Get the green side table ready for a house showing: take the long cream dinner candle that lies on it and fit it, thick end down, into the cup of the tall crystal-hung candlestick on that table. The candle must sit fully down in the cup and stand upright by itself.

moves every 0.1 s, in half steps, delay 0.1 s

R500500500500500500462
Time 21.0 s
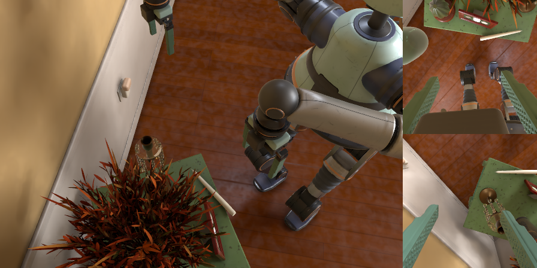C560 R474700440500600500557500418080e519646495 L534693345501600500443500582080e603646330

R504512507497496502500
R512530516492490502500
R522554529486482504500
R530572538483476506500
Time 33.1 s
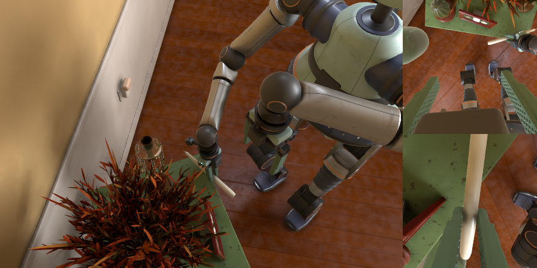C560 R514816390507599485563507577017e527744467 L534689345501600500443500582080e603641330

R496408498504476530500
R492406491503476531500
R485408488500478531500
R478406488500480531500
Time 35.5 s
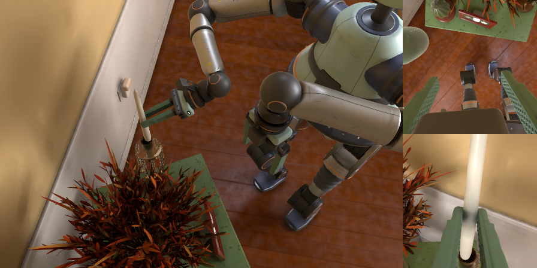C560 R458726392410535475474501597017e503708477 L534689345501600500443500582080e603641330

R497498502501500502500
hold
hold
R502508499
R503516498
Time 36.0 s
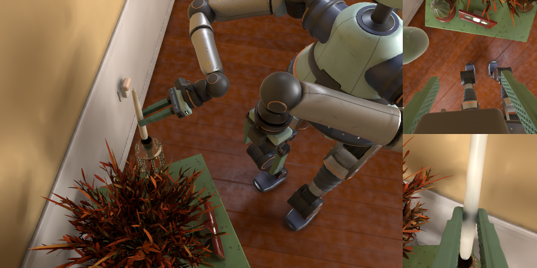C560 R458726392409534476474501597017e503708477 L534689345501600500443500582080e603641330

R502522499
R502522499
R502524499
R500526500
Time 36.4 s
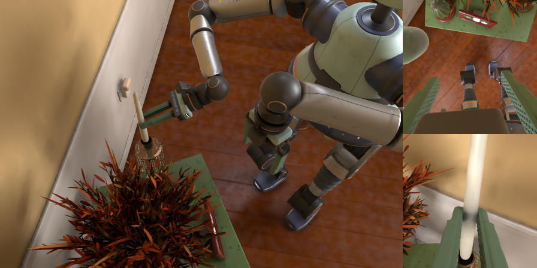C560 R458731392409534476474501597017e503710477 L534689345501600500443500582080e603641330

R500526500
R500524500
R500522500
R500518500
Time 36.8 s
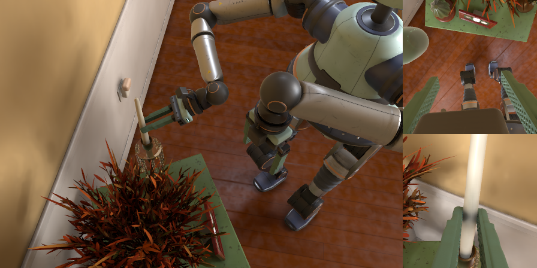C560 R458736392409534476474501597017e504712477 L534689345501600500443500582080e603641330

R502514499
R500510500
hold
hold
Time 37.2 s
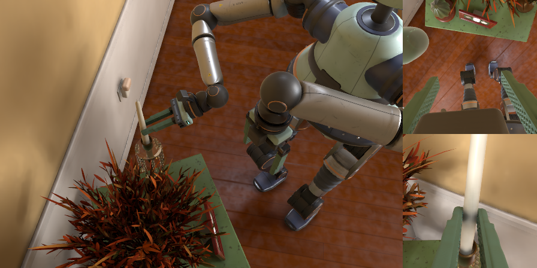C560 R458738392409534475474501597017e504713477 L534688345501600500443500582080e603641330

hold
R500508500502500499519
hold
hold
hold
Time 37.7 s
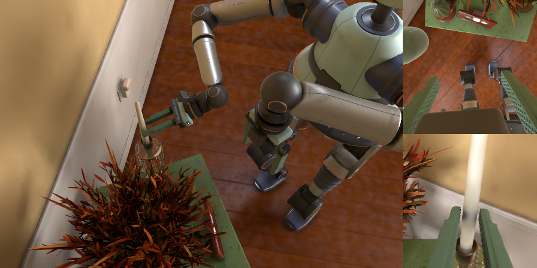C560 R458739391409534476474500597032e504713477 L534689345501600500443500582080e603641330

hold
hold
R512496504500500500524
R531490509
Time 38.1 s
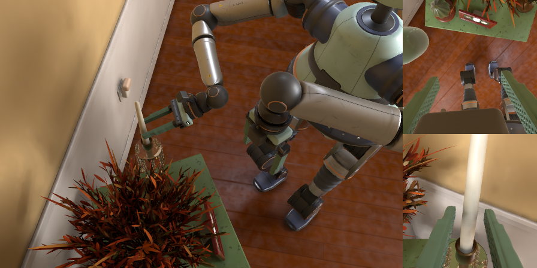C560 R458739392409534476474500597037e504713477 L534689345501600500443500582080e603641330

R556482515
R579476522
R585474523
R576476521
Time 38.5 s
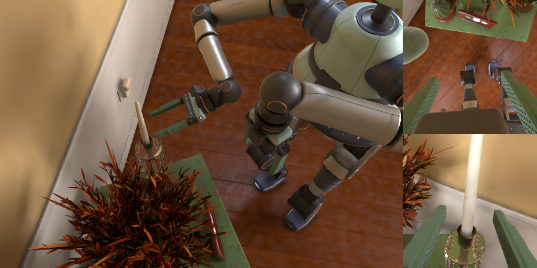C560 R472735395409534475474500596060e505714478 L534689345501600500443500582080e603641330

R552484513e498500489
R522494505
R506498501
hold
